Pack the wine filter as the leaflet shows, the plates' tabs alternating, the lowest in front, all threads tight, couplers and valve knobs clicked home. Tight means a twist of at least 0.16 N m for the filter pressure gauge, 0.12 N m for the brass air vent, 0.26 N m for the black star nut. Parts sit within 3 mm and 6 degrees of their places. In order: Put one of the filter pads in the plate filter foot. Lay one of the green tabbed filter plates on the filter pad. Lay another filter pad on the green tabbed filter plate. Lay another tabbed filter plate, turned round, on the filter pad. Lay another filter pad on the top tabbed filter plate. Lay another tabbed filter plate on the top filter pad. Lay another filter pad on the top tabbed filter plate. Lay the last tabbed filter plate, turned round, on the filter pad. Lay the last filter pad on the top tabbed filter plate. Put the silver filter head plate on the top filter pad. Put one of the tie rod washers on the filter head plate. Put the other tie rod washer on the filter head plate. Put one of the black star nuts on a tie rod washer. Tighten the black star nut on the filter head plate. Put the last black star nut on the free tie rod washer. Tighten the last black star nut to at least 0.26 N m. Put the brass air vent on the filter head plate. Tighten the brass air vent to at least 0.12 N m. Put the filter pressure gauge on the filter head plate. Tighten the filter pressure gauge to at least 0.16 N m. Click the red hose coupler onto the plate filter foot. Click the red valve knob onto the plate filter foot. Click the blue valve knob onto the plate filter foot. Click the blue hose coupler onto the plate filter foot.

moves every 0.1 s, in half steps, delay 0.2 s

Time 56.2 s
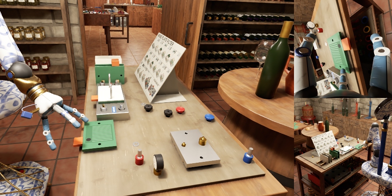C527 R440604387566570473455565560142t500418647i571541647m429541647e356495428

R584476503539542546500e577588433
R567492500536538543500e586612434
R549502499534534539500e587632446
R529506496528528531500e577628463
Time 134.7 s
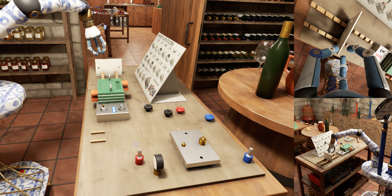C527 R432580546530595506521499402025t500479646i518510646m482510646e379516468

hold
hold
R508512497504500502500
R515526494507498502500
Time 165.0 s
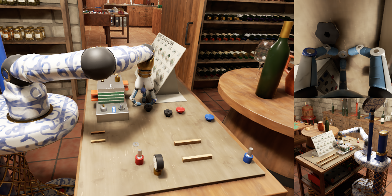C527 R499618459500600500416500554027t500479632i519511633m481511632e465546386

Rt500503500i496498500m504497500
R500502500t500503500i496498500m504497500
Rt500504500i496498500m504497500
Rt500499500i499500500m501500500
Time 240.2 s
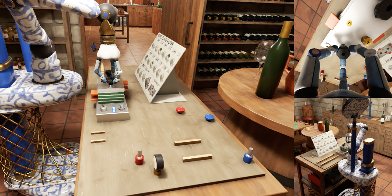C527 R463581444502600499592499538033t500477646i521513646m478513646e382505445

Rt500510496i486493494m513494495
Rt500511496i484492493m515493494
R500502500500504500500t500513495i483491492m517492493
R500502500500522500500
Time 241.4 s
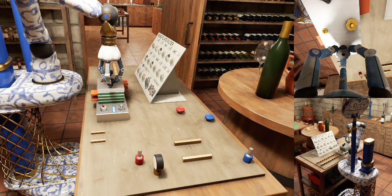C527 R463582444500600498579499438032t500478646i520513646m478514646e385498454

R504502499500620500500i482492492m515492493e519490526
R504504499498620501500
R503504498498620501500
R503502498498620501500m517491493e515492521
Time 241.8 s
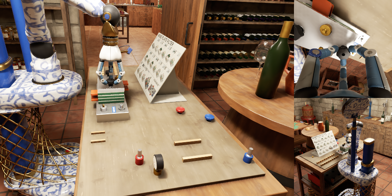C527 R463582444498600499505499400032t500478646i520513646m478514646e389495461

R503502498500620500500
R500504497500620500500
R500504497498620501500e510496517
R500504497500620503500
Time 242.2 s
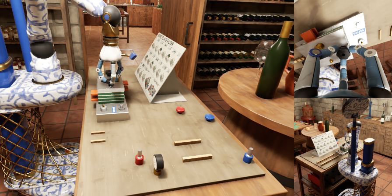C527 R464582444497600501428499431032t500479646i520514646m478514646e392493466

R500504497501612502500
R500504500500572500500
R500502500500530500500
hold
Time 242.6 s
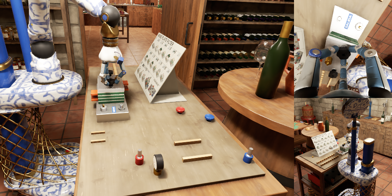C527 R464582443498600503400498503032t500479646i520514646m478515646e394492470

hold
R500500500
hold
hold
Rt499511495m517490492
R500500500
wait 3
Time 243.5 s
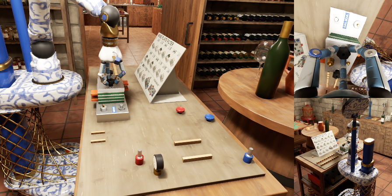C527 R464582443499600503400498509032t500479646i520514646m478514647e395491471

Rt499510495i483492492m517491492
R500502500500498500500t500505498i492496497m508496497
R501504502500496500500t500500501i500500501m500500501
R501504502500490500500t500499500i501500500m499501500
R500504500500480500500t500498500i501501500m499501500
R500502500500462500500t500498499i501501499m498501499
R500498500499440498500t500497500i502501500m498502500
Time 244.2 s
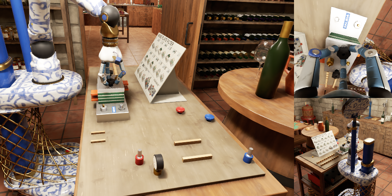C527 R464582443498600502400498506035t500477647i521515647m477515647e395491471

R498494501500416497500t500492500i506502500m494503500
R498494501500398497500i506501500m496501500e487502485
R498496501500390497500
R500498500499388496500t500498500e483504480
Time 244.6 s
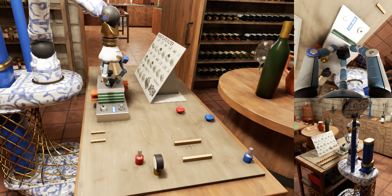C527 R464582443498600501406499465041t500473646i524516646m474517647e394492470

R500496503500388497500
R498496501500388497500
R500498500502388499500e485510473
R500500500502386499500t500499500
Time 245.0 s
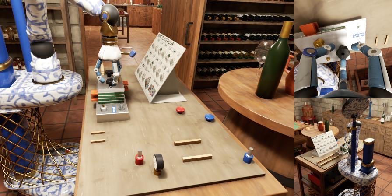C527 R463582443499600500460499408049t500468646i528517646m471517647e391492466

R499500498502386499500e485516466
R498500501502388499500
R500498500502388499500e485520463
R500500500500388500500
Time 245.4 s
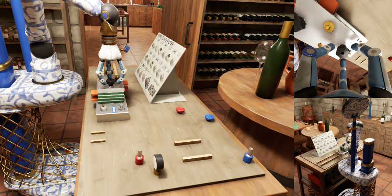C527 R463581444500600500540500408050t500467646i528517646m471517647e388495460

R500500500500388500500e488526460
R500500500502388499500
R500500497502388499500
R500500500500388500500e490532460
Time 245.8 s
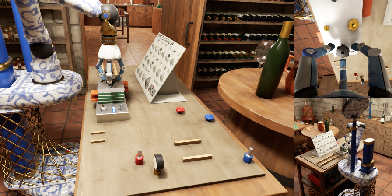C527 R463581444500600500594500466050t500467646i528517646m471517647e385499453

R501500502499388498500
R500500500502388499500
R500500500500388500500e494538462
R500500500500388500500
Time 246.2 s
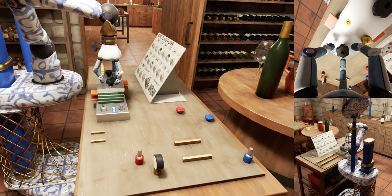C527 R463581443500600500589500545050t500467646i528517646m471517647e383506445

R500500500500388500500
R500500500500388500500e499542468
R500500500500386497500
R500500500502386499500
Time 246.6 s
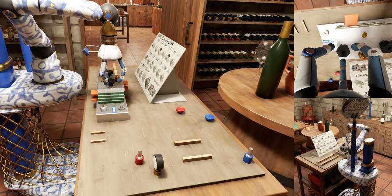C527 R463581443500600500529500596050t500467646i528517646m471517647e383513437

R498500501500388500500e505540474
R501502502499388498500
R500502500499388498500
R500500500500388500500e509538481
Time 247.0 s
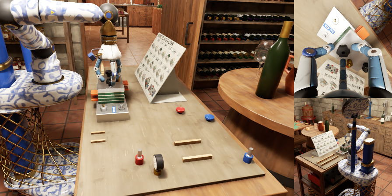C527 R463581443500600500450499586050t500467646i528517646m471517647e383522431

R500500500500388500500
R500500500502394499500
R498500501500432500500
R500500500500474500500
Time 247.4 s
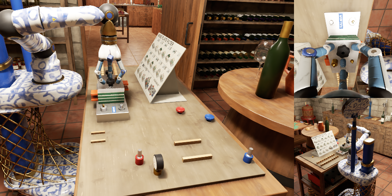C527 R463581443500600500403500523050t500467646i528517646m471517647e385530427

hold
hold
R500500500500502500500t500502500i498499500m502498500
R500500500500504500500t500504500i496497500m504497500
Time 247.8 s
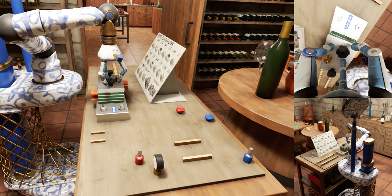C527 R463581443500600500400500492050t500467646i528517646m471517647e385532426

R500498500500506500500m504497500
R498498501500506500500t500504500i497497500m505498500e502504499
R498500501500508500500t500504500i496498500m505498500
R500500500500514500500t500504500i496498500m505498500
